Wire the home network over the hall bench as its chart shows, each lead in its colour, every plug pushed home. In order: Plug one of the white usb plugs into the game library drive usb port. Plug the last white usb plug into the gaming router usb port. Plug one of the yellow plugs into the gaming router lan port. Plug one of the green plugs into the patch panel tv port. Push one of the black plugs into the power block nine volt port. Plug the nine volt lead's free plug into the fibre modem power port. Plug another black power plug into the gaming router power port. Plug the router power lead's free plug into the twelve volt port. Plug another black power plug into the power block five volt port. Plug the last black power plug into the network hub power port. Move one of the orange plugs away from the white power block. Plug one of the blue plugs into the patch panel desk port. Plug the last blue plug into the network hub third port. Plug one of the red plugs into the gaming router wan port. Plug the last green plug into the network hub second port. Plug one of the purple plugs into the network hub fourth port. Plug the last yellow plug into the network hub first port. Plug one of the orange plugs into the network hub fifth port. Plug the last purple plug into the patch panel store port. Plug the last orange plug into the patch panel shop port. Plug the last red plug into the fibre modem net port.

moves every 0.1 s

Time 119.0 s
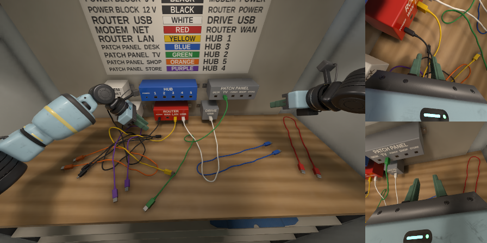C540 R589566356492564576599500511034e641534254 L459601363554583513524500403024e395566288 E500540

L512523501501507501500
L511517501
L508511501500501500500
L504505501500500500500
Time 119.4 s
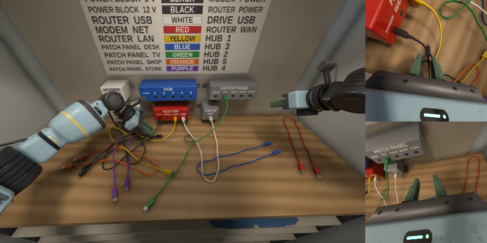C540 R588566356492564576599500511034e641534254 L463609363554584509517500401024e400569290 E500540

hold
L500500500
hold
hold
L504505499500499500500
